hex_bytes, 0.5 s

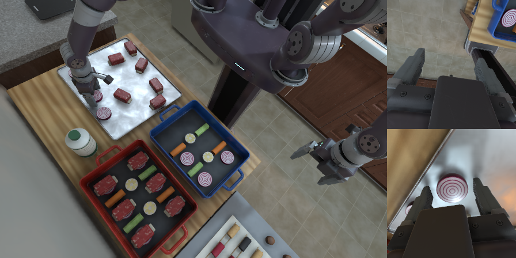R -298 754 475, 0 100 1, -5 -1 100, 76. L 438 543 148, 0 100 0, -69 0 72, 94. Base. Camera 774, 14 90 42, 99 -15 0

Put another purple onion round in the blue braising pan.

8028037D4809807800799800800800800800800000800800800
